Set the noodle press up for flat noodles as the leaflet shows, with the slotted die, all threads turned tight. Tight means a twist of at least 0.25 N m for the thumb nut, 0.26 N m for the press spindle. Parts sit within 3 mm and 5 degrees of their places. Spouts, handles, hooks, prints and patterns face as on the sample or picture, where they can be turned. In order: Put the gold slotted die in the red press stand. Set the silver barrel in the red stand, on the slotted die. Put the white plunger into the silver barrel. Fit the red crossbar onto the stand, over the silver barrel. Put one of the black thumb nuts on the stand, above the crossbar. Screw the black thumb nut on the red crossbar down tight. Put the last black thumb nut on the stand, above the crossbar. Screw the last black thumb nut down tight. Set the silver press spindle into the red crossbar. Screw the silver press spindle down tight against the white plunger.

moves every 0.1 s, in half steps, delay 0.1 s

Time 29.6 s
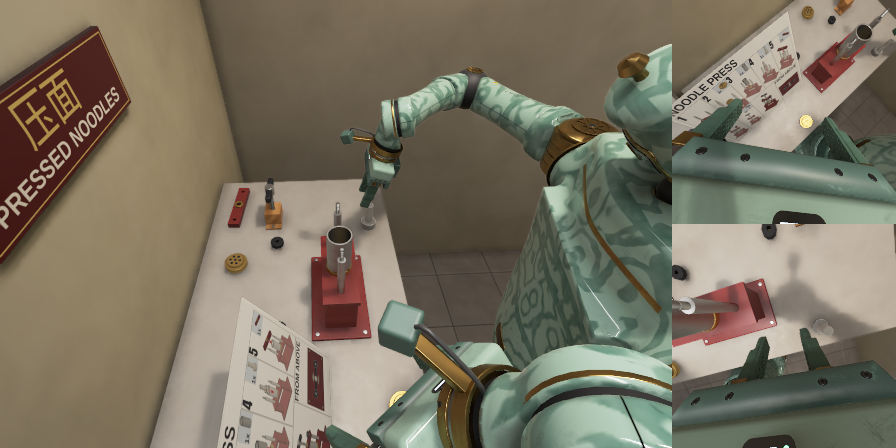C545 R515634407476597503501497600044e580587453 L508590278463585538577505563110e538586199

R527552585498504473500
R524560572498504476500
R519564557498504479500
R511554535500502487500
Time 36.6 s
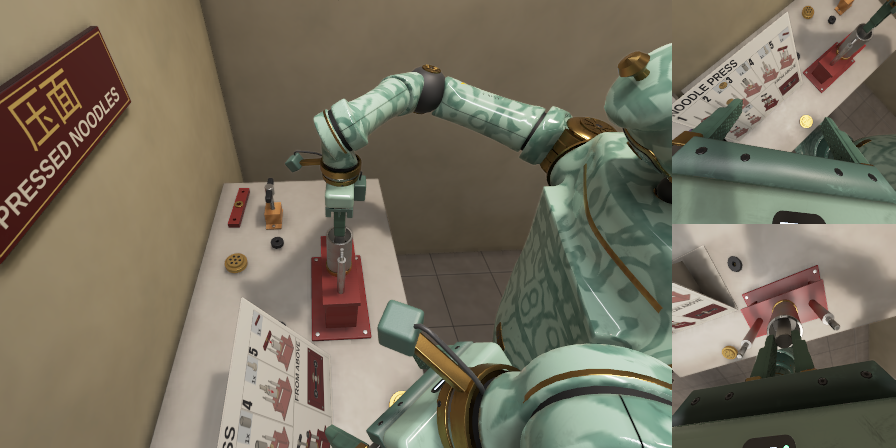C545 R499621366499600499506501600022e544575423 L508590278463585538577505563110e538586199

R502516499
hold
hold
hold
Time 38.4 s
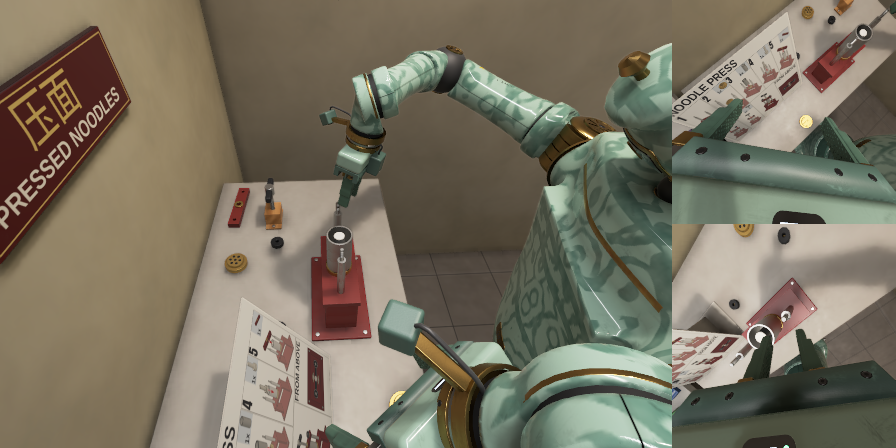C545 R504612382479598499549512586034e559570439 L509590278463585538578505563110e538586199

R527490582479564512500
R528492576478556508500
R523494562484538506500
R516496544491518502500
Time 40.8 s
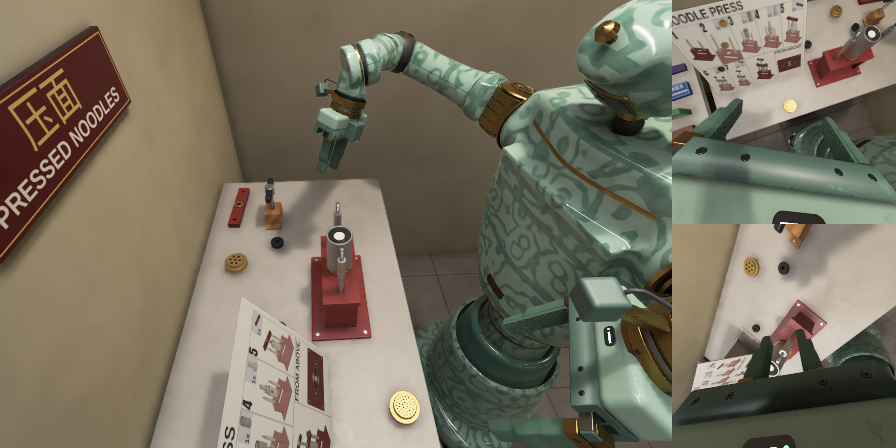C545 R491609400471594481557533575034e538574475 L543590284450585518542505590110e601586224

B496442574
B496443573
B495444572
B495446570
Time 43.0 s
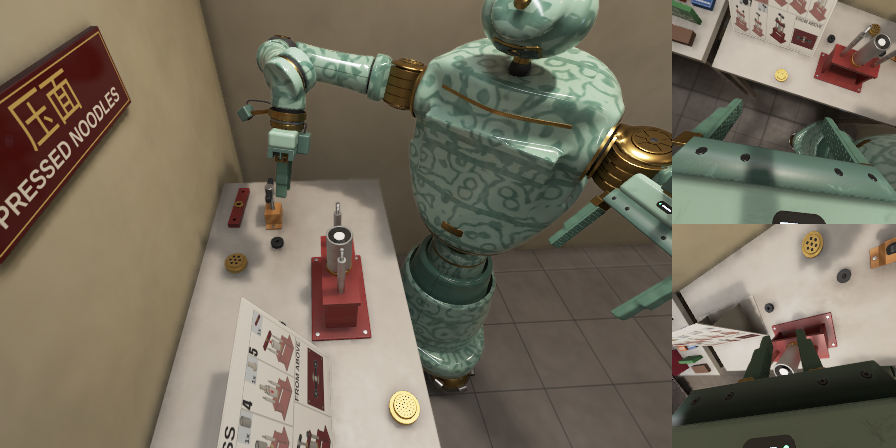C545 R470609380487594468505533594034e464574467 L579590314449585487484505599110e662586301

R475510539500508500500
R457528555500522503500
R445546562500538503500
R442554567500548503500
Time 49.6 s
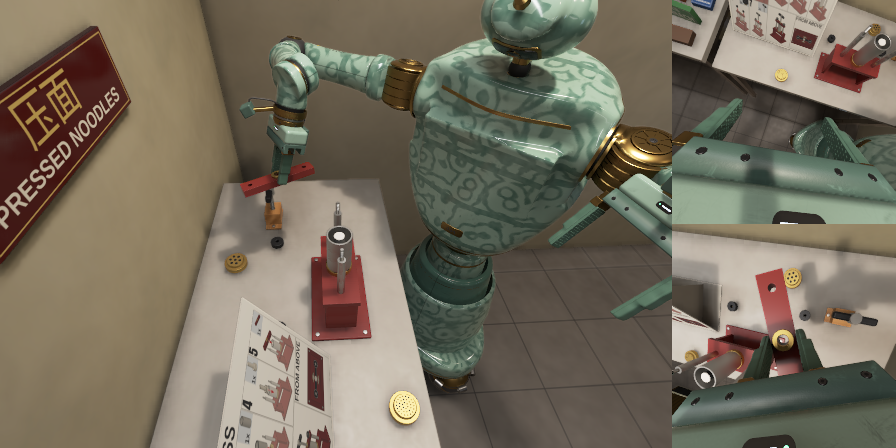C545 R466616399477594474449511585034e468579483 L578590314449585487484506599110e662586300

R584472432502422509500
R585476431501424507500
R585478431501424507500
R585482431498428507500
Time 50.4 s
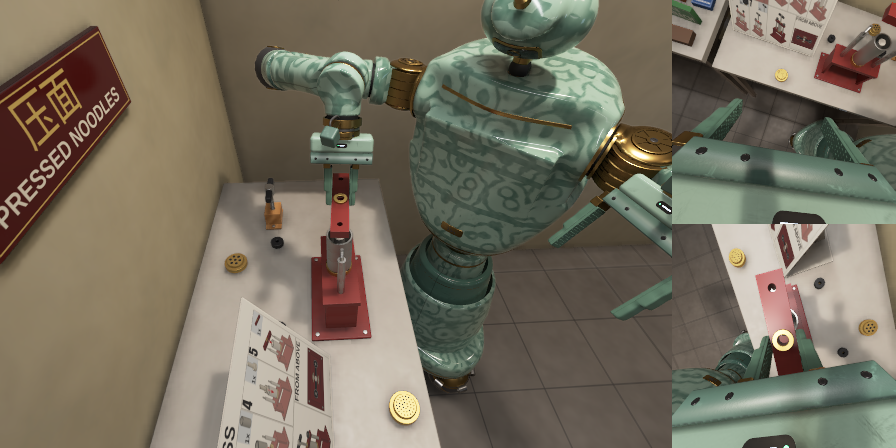C545 R501609369499593464400499500034e463574448 L578590314449585487484506599110e662586301

R514514491
R506506498
R503500500500500500500
R503498500
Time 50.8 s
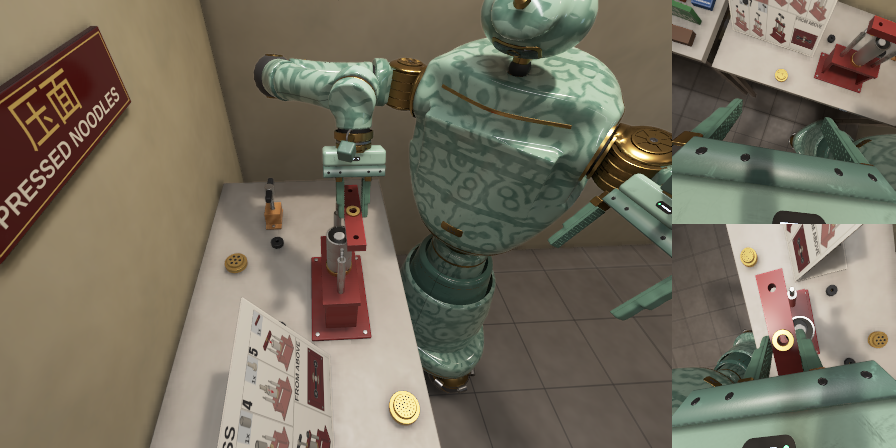C545 R505612366501593463400499496034e463576443 L578590314449585487484505599110e662586301

hold
hold
hold
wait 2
R482498500
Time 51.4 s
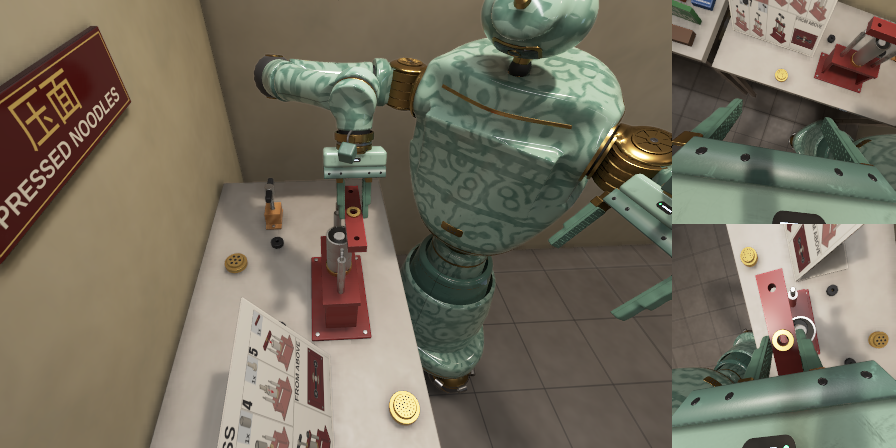C545 R506613366501593464400499495034e463576442 L578590314449585487484505599110e662586301

R465502498499500498500
R467508499
R479510500
R490512501
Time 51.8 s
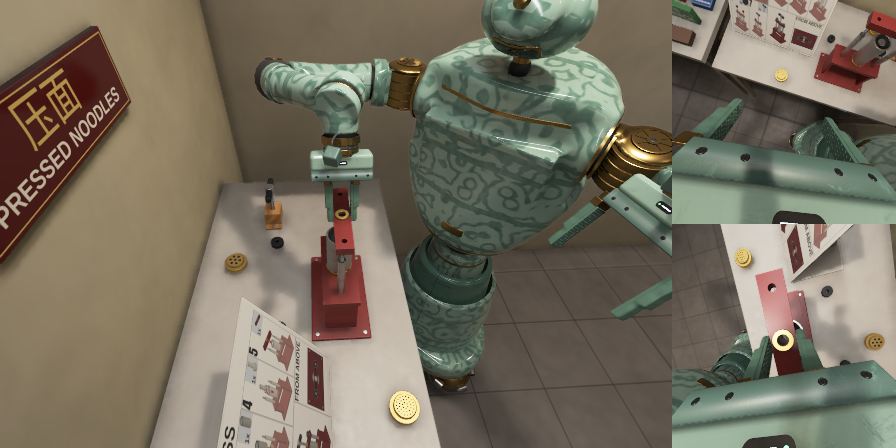C545 R500614365502593463400500495034e462579445 L578590314449585487484505599110e662586301

R498514501
R503516503
R501516502
R501514502
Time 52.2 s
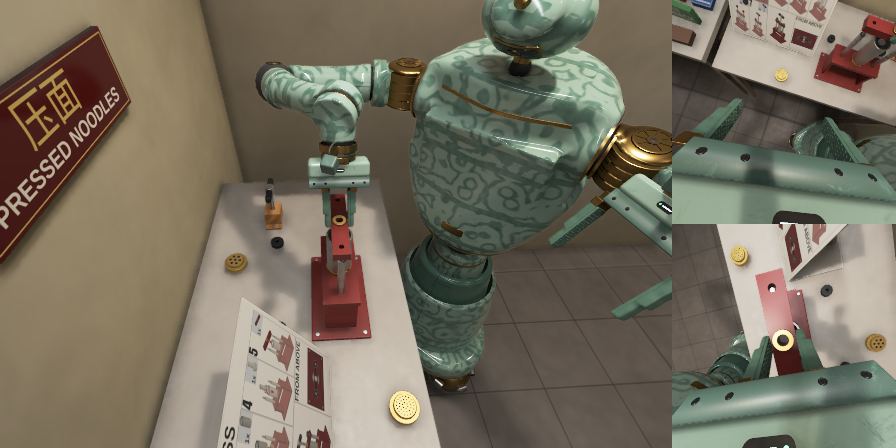C545 R499618365501593463400500495034e462582446 L578590314449585487484505599110e662586301

R501514502
R501516502
R501514502
R501508502
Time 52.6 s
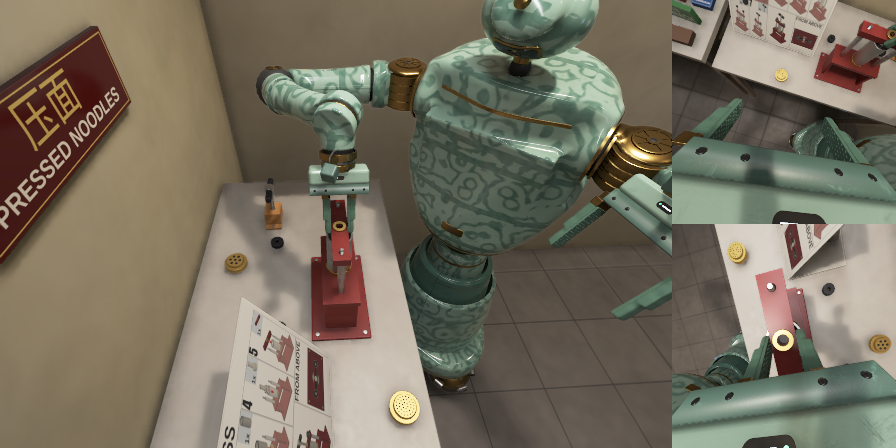C545 R499623365501593463400500495034e462584447 L578590314449585487484505599110e662586301

hold
hold
R501500502500500500512
hold
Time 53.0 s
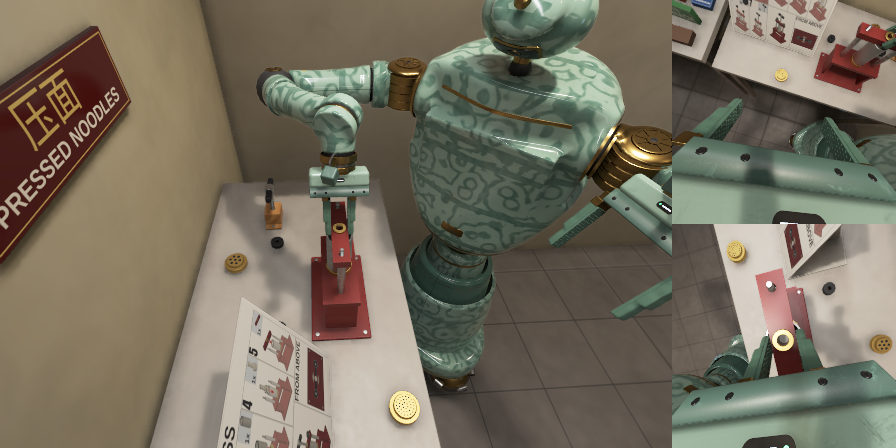C545 R499623365501593463400500495035e462585447 L578590314449585487484505599110e662586301

hold
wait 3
R500478506
R495458512
R478452524500502503500
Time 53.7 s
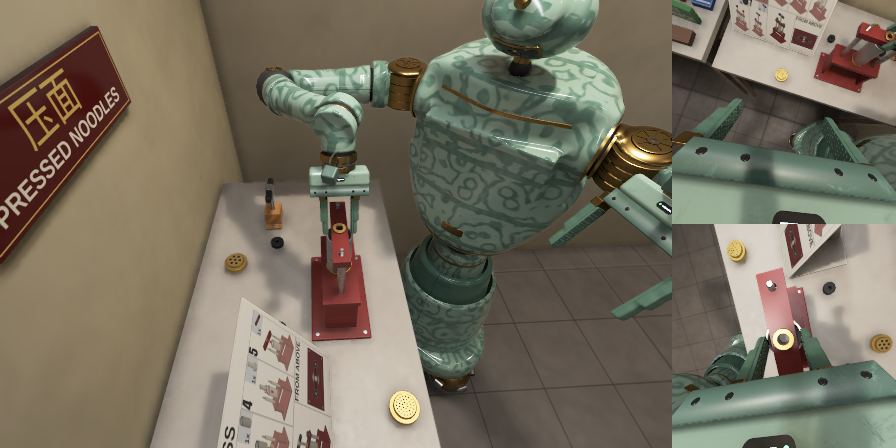C545 R499622366501593463400500495046e462584447 L578590314449585487484505599110e662586301

R457458533500506503500
R432488537501512507500
R413520539503516510500
R406540537505520512500
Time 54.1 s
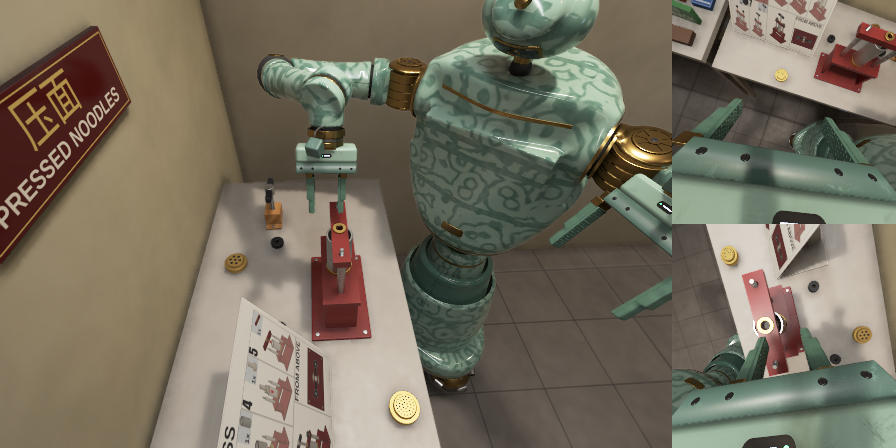C545 R490615372497593463400497500046e462580456 L579590314449585487484505599110e662586301

R408548533505520512511
R411556525505520509500
R417562513505520506500
R430570488507520505500
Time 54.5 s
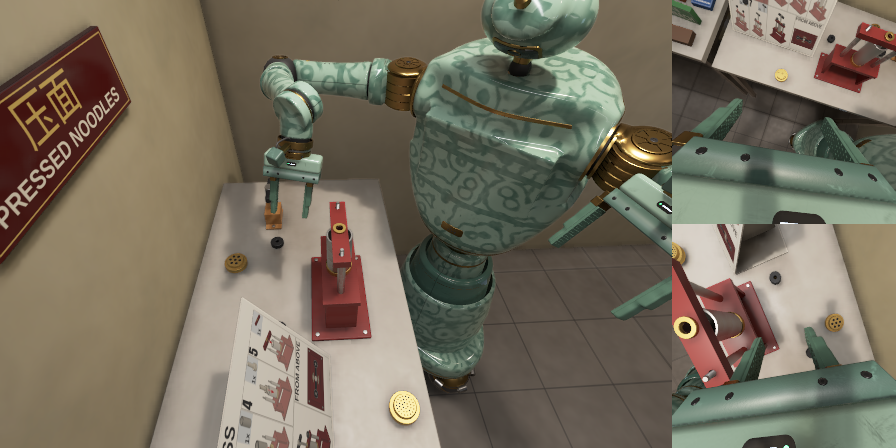C545 R470625379485594468402489514057e463586467 L579590314449585487484505599110e662586301

R446576467508520501500
R469574442510520497500
R492566426509520492500e498522402
R510560416512518490500e505516388
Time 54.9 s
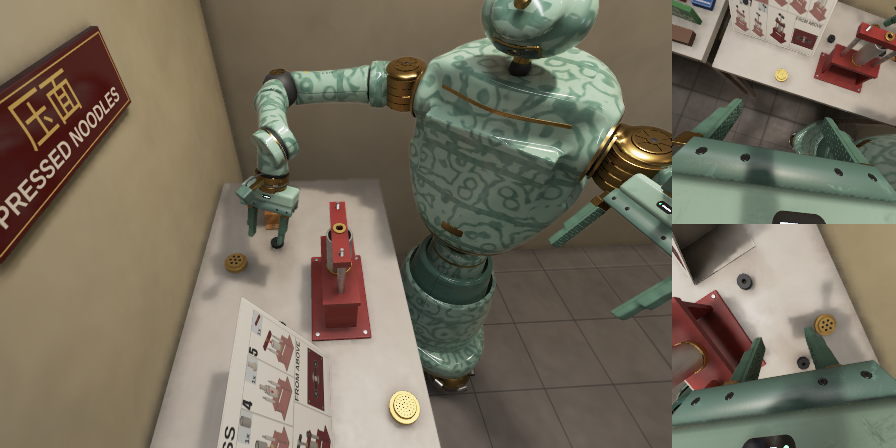C545 R457641373481595477405488528057e462592458 L578590314449585487484506599110e662586301

R520554412514518486500
R525552411516520481500
R527552414516518481500
R527558420516514484500
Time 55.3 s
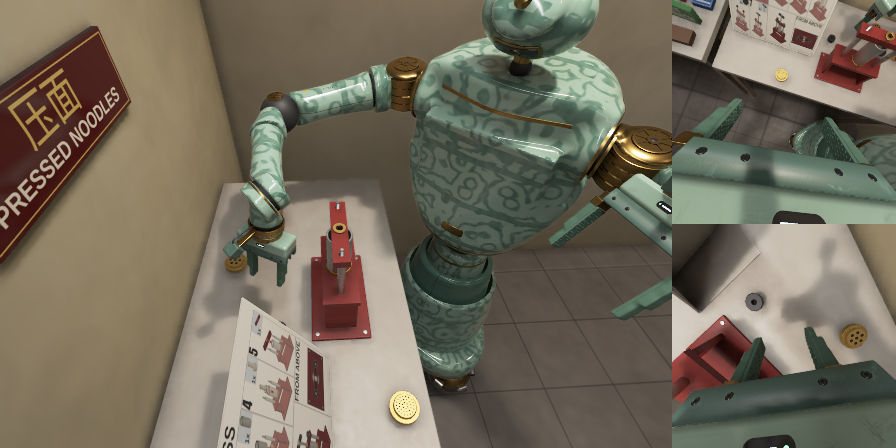C545 R460653355490599490409495541057e465596433 L579590314449585487484506599110e662586301

R524560433511512488500
R517552455505508493500
R509538477
R505522490500500500500
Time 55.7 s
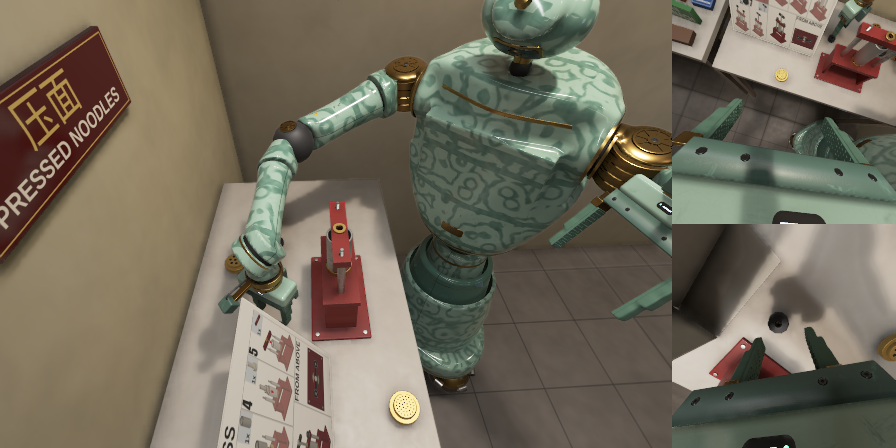C545 R463666342499600500413499549057e475602413 L579590314449585487484505599110e662586301

R503510495500500500500
hold
hold
hold
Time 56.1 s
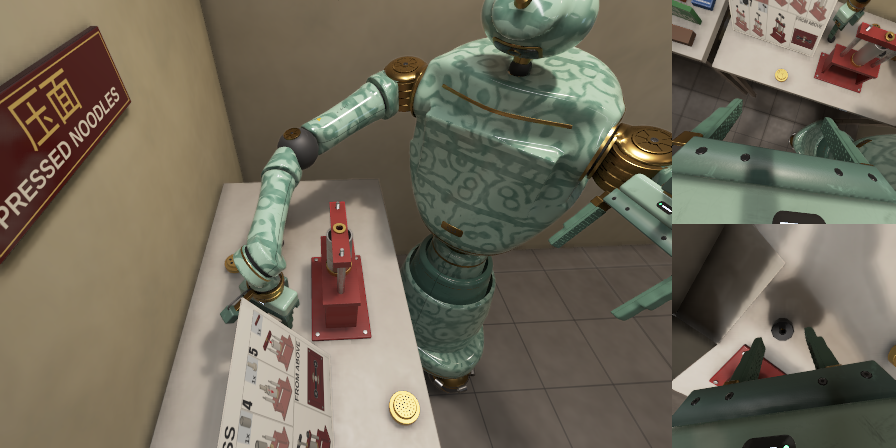C545 R464669340499600500413499549057e477604411 L579590314449585487484505599110e662586301

hold
R504516499500496500500
R507532499500492500500
R506536500500492500500
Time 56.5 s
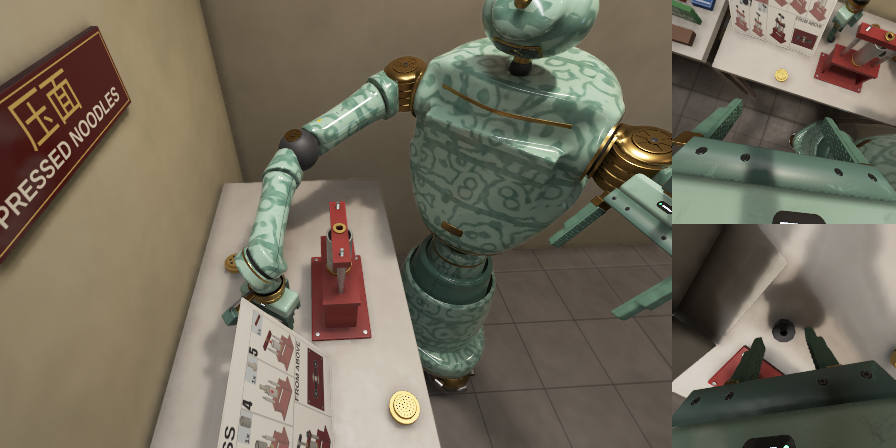C545 R465672340499600500412499547057e477604411 L579590314449585487484505599110e662586301

R501532502
R501528502
R500524500
R500514500
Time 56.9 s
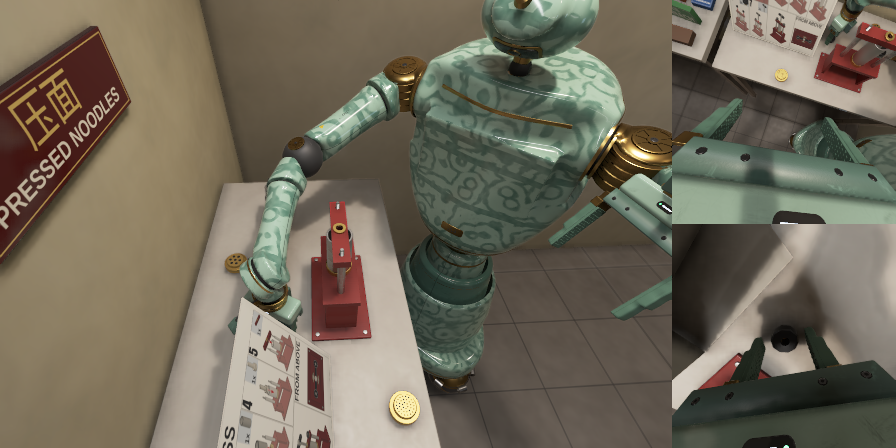C545 R465679340499600500410499545057e479608410 L579590314449585487484505599110e662586301

hold
hold
R500498500500500500473
hold
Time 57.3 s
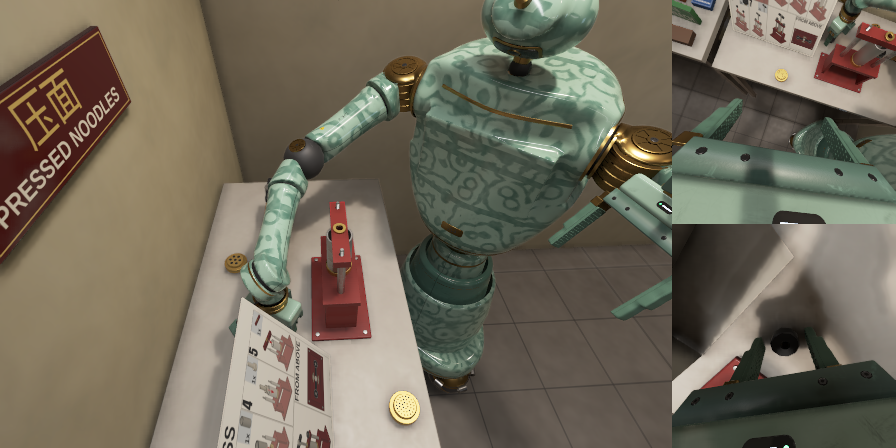C545 R465680340499600500410499545057e480609409 L579590314449585487484505599110e662586301

hold
R501498502
hold
R500498503500500500493
R500498500500500500504
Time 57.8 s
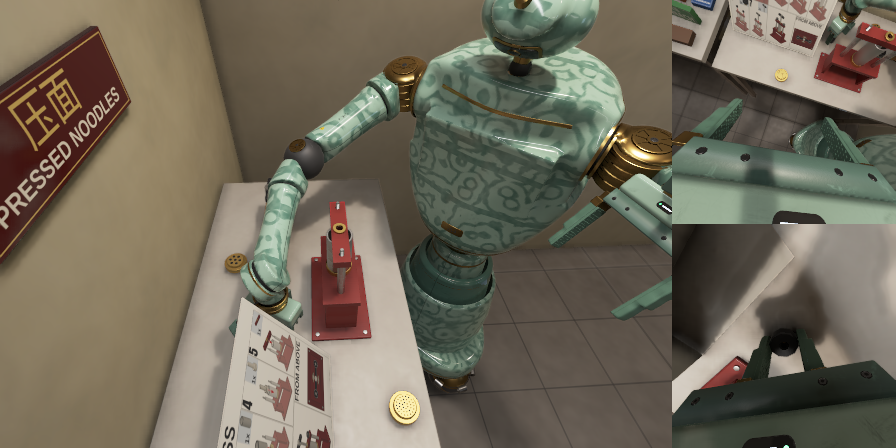C545 R465680340499600500410499545036e480609409 L579590314449585487484505599110e662586301

R500500500
hold
hold
hold
R501474504
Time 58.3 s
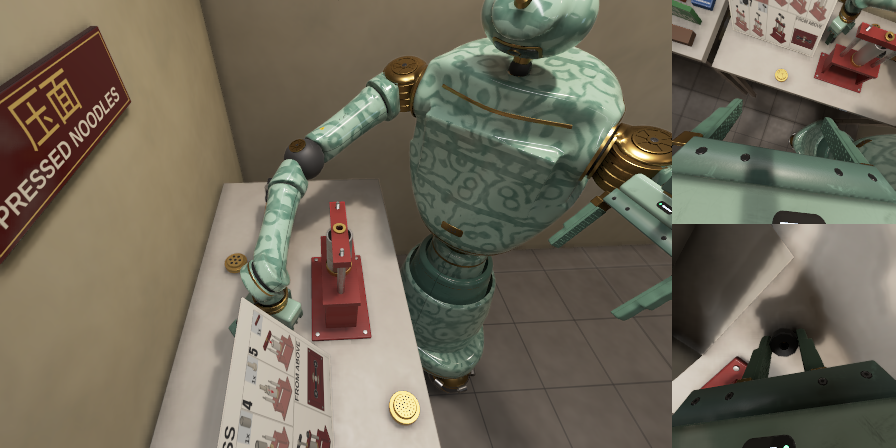C545 R465680340499600500410499545036e480609409 L579590314449585487484505599110e662586301

R501448510498498501500
R498428525492496506500e453460553
R496418542485492513500
R497418555479488515500
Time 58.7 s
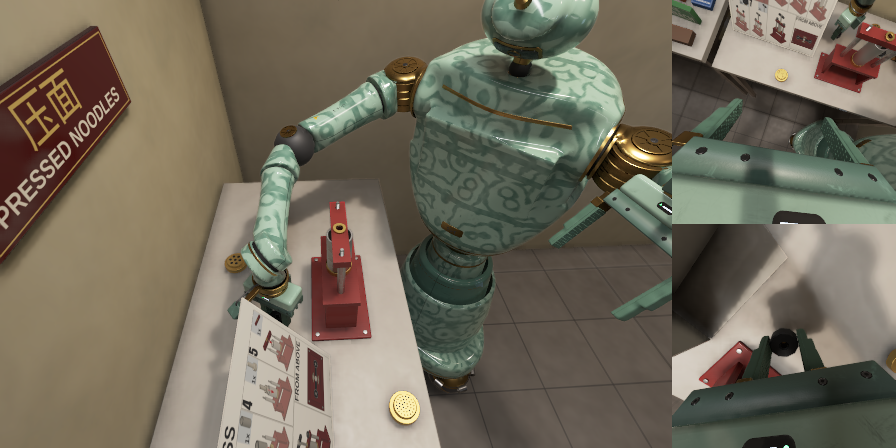C545 R465668343495600495410498543036e474605415 L579590314449585487484505599110e662586301

R499420561477488517500
R500422565479486518500
R503420566483484517500
R510418565490486513500
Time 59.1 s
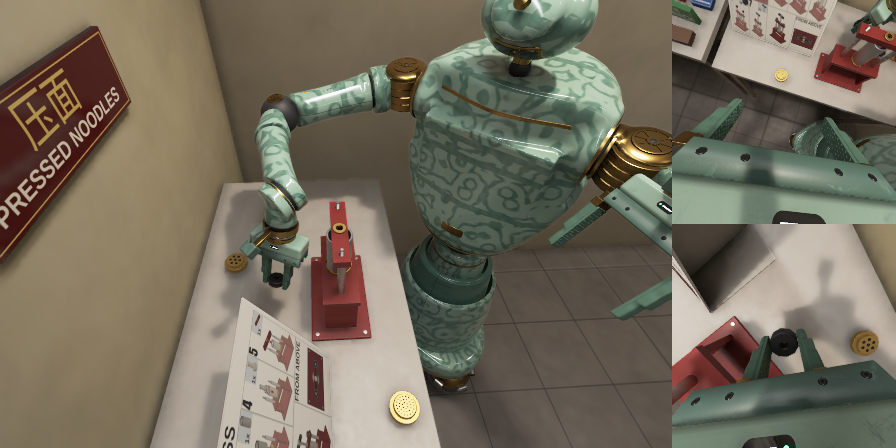C545 R464651357483596478406491534036e464597438 L578590314448585487484505599110e662586300

R520416561495486510500
R534416555503486503500
R543418550510484499500
R553418544516484494500
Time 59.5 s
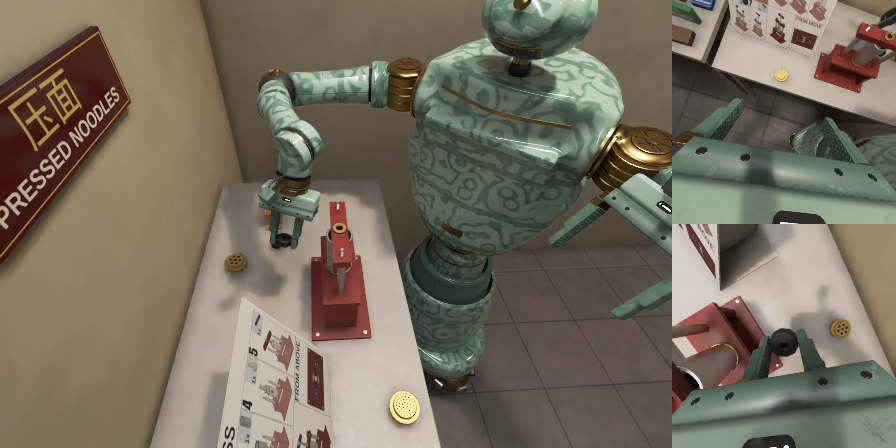C545 R470633369480594473404487524036e462589453 L579590314449585487484505599110e662586300

R563420538521486490500
R568422531525486487500
R573426527528486484500
R573430525527486482500
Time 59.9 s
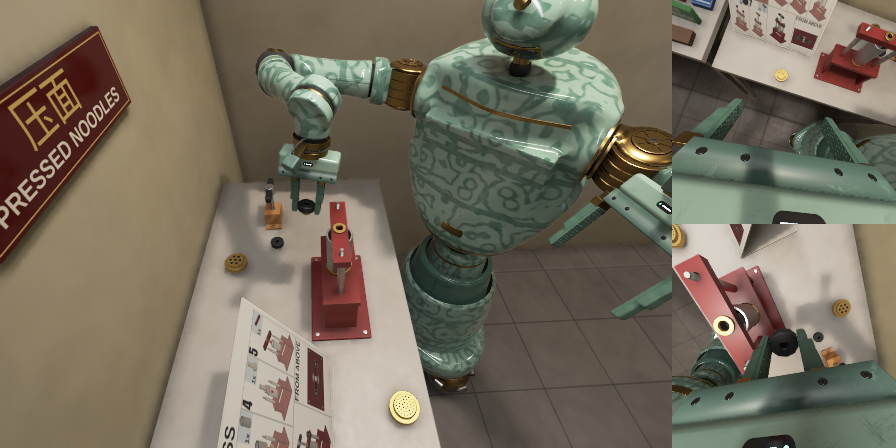C545 R484616377490599486401491512036e462576451 L579590314449585487484505599110e662586300

R569440523522490486500
R554466517514494491500
R535494510506498495500
R517506504
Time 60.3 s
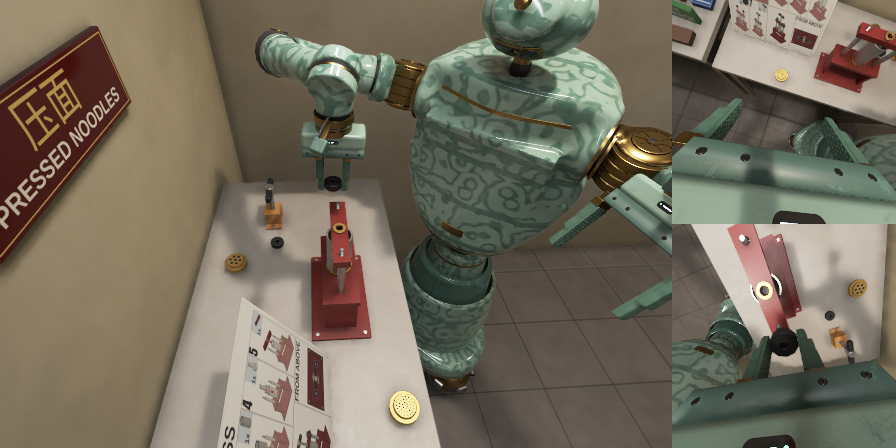C545 R497607381498600499400498505036e465564445 L579590314449585487484505599110e662586300

R510504502502500499500
hold
hold
hold
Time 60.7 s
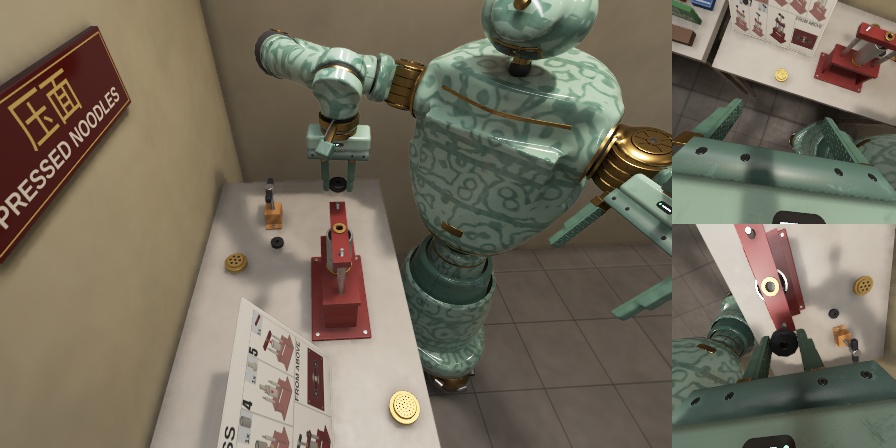C545 R498607381499600500400499505036e465564444 L579590314449585487484505599110e662586300

hold
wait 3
R501518502
R503536503
R500538503499500498500
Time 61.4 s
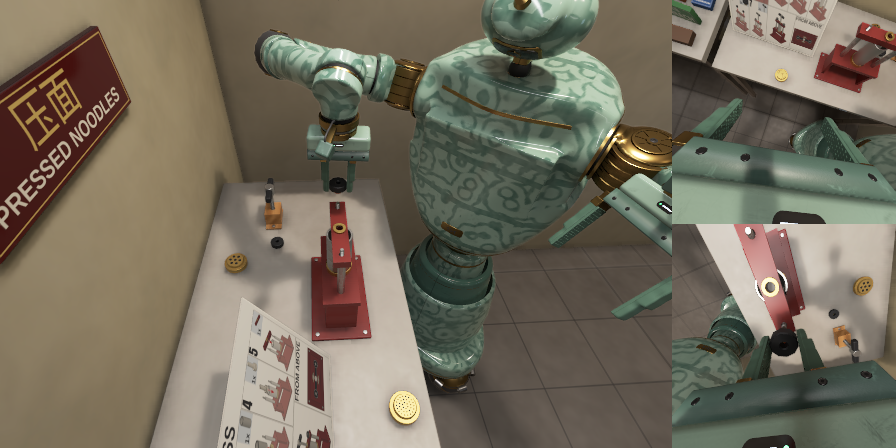C545 R498609381499600500400499505036e465565444 L579590314449585487484505599110e662586300

R500528503
R501520502
R503516500
R500514500
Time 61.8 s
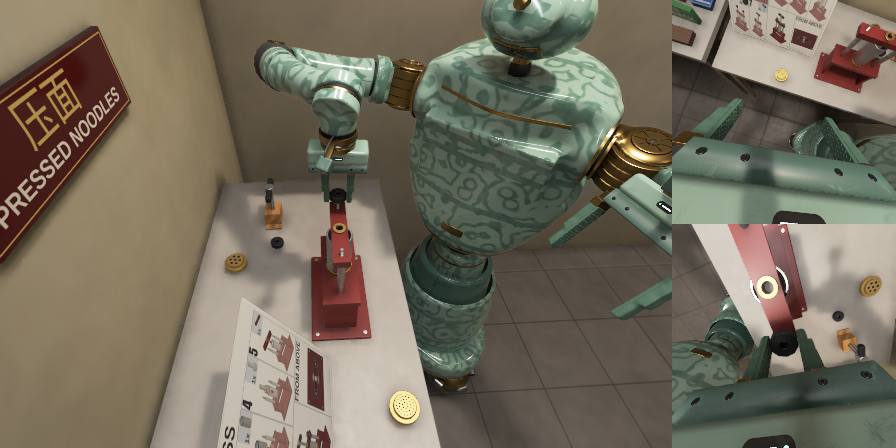C545 R498616382500600499400500505036e463570445 L578590314449585487484505599110e662586300

R500514500
hold
hold
hold
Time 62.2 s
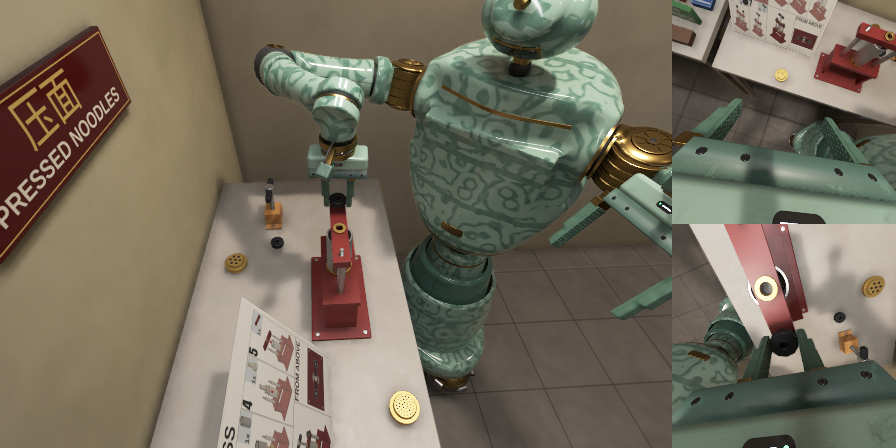C545 R498618381500600499400500505036e463572444 L578590314449585487484505599110e662586300

R501502502500546500492
R501500502500592500500e506464508
R501500502502608499500
R501500502502608499500
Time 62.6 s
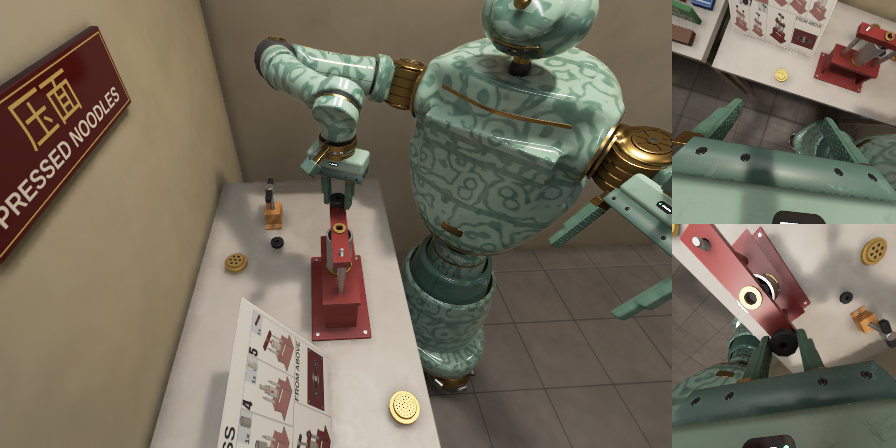C545 R498618381500600499412500547036e464568445 L579590314449585487484505599110e662586301

R501500502502610499500
R501500502502602499510
R501500502502564499509
hold
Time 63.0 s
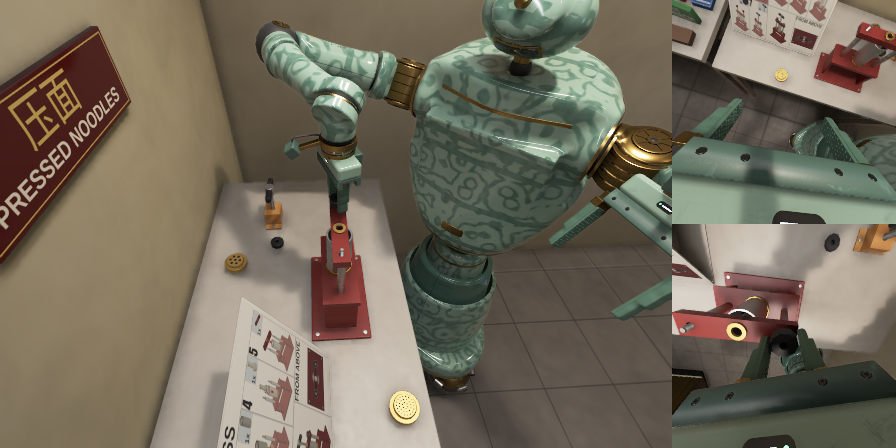C545 R498619381500600499468501595046e466561446 L579590314449585487484505599110e662586301

R500498500500504500500
R497498503
R484496503500496500500
R471494506500494500500
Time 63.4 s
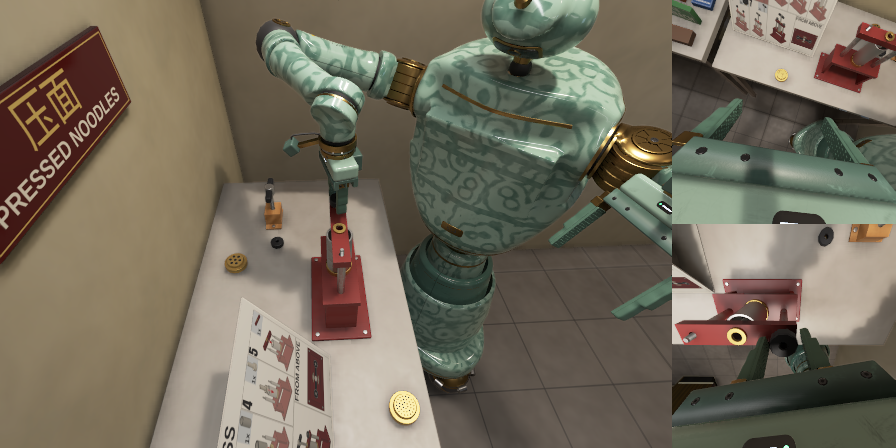C545 R498618382500600499472501596045e466560447 L579590314449585487484505599110e662586301

R465496511500494500500
R466498518501494502500
R476498531501494502500
R487500537500494500500
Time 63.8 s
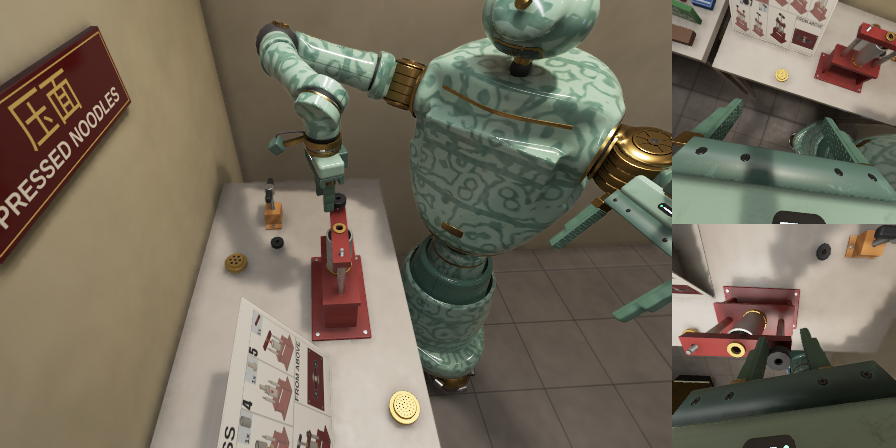C545 R490618383500600499468501595045e465562451 L578590314449585487484505599110e662586301

R501500536500494500500
R513498534500492500500
R523498528502492499500
R534498521502494499500
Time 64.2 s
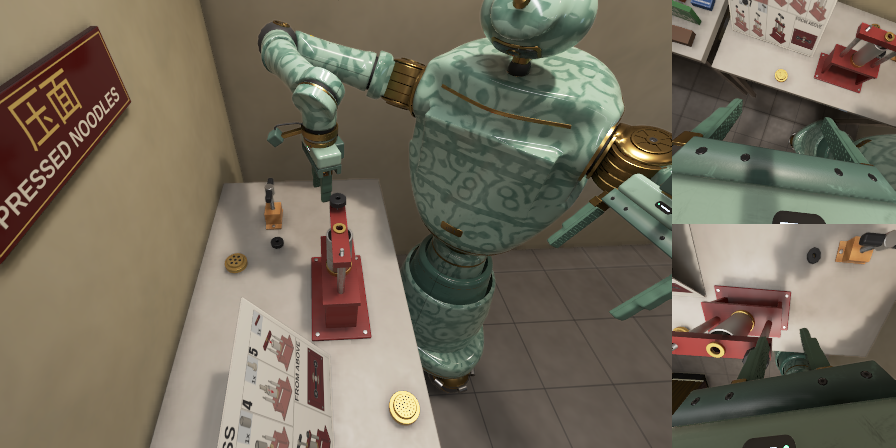C545 R490618391500600499465501594045e465564459 L578590314449585487484505599110e662586301

R537498513502494499500
R536498509500492500500
R534500497500492500500
R532500486500494500500
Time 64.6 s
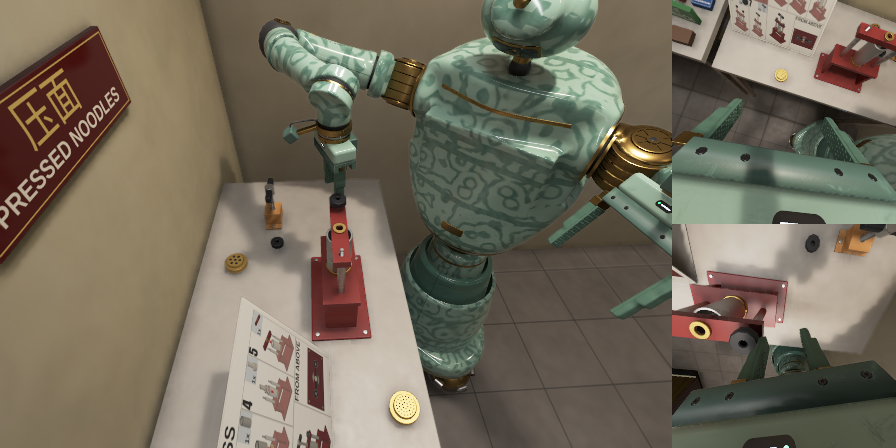C545 R497618394499600499460500592044e465563459 L578590314449585487484506599110e662586301

R526500475499494498500
R517500467499494498500
R504500468500496500500
R493498467500496500500
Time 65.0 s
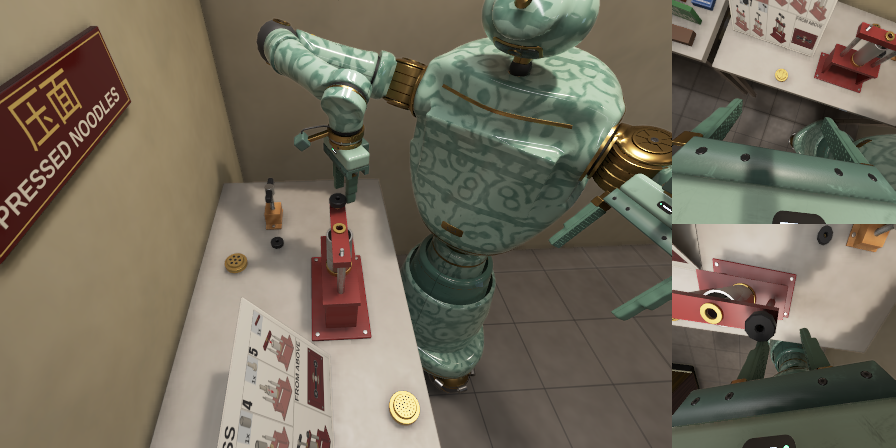C545 R502618388500600500457500590045e465562452 L579590314449585487484506599110e662586301

R478500471498496501500
R468500477498496501500
R465500483498494501500
R464500488500494500500e498502507
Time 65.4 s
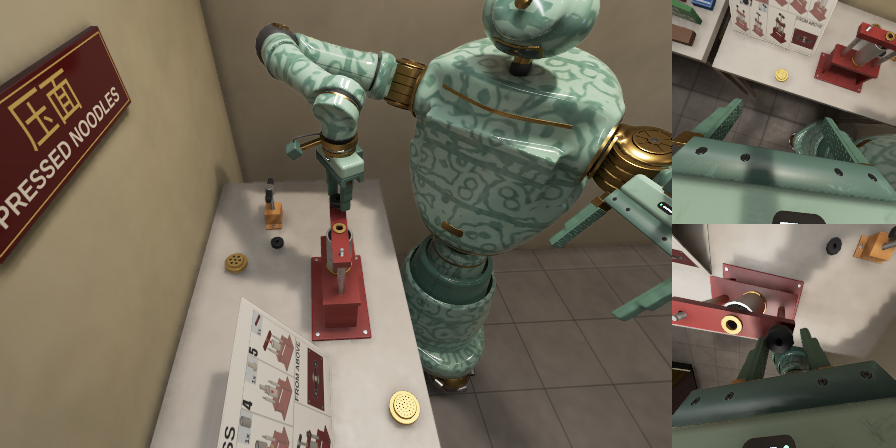C545 R498618382500600500453500588045e465562447 L579590314449585487484505599110e662586301

R463500500500496500500
R464500510500496503500
R468500524500494503500
R479500534500494500500
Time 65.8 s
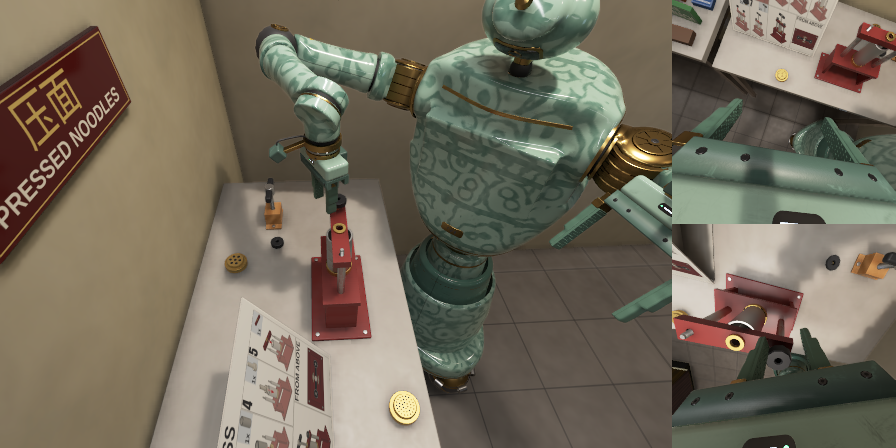C545 R490618382500600499450501587045e465564450 L579590314449585487484505599110e662586301

R494500536500494500500
R506500535501494502500
R519500531503494500500
R530500527502492499500
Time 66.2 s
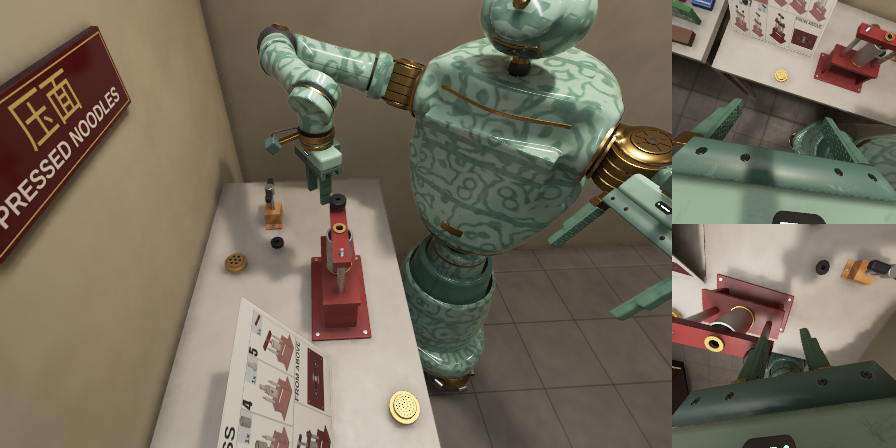C545 R488618389499600499447500585044e464565457 L578590314449585487484505599110e662586301

R535500520
R534498516502494499500
R535500504502494499500
R535500494500494500500
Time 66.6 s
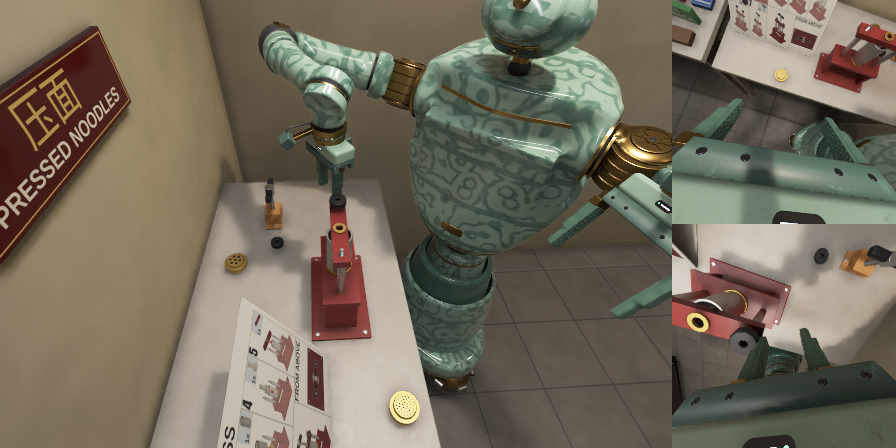C545 R495618393500600500444500583044e464565459 L578590314449585487484506599110e662586301

R531500481499494498500
R524500472499494498500
R511500467500494500500
R500500466500496500500
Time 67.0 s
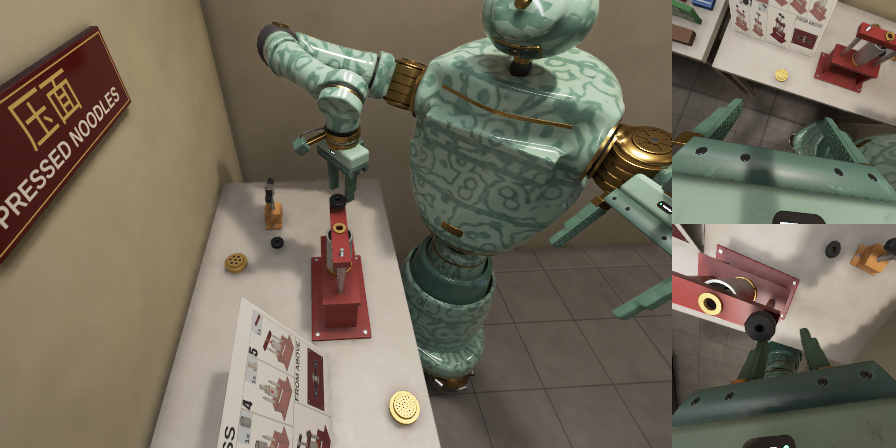C545 R501619389500600500440500580045e465564453 L579590314449585487484506599110e662586301

R489500465500496500500
R484502469500496500500
R489502481498496501500
R496500493
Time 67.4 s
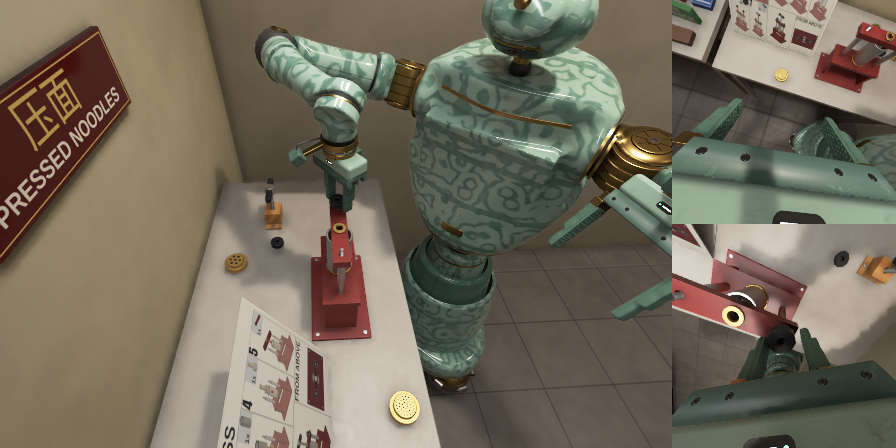C545 R499619382500600500437500578045e465564446 L578590314449585487484505599110e662586301

R500498497
hold
R500500500499500498484
hold
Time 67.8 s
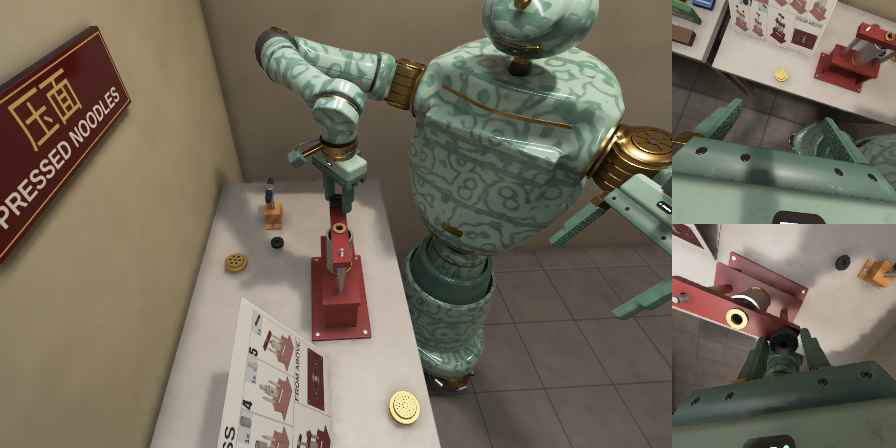C545 R498619381500600500437500577045e465564446 L578590314449585487484505599110e662586301

R501498502500500500500
hold
hold
R501498502500500500492
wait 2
R501500502500544500500
R501500502500586500500
